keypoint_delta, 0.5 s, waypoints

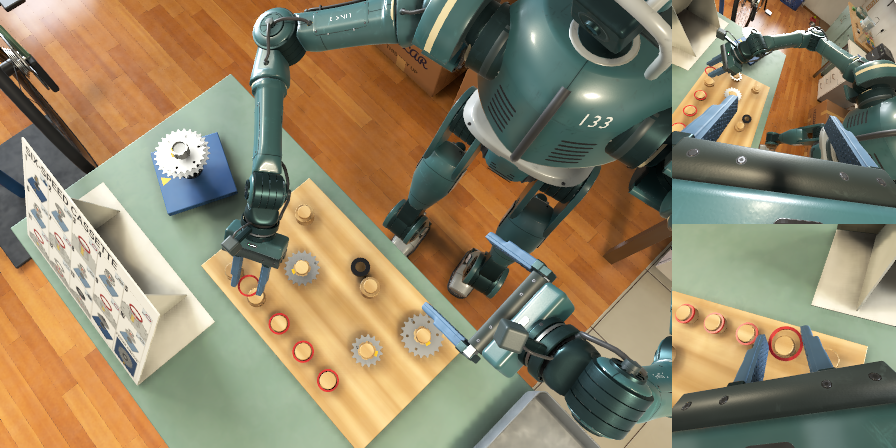R -156 985 213, -22 74 -63, -95 -1 33, 42. L 174 635 147, -49 53 70, 66 -30 69, 110. Base. Camera 1084, 2 95 32, 100 -2 0

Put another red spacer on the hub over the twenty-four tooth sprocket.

R444434629443500511476500531 L500500500 B500500500
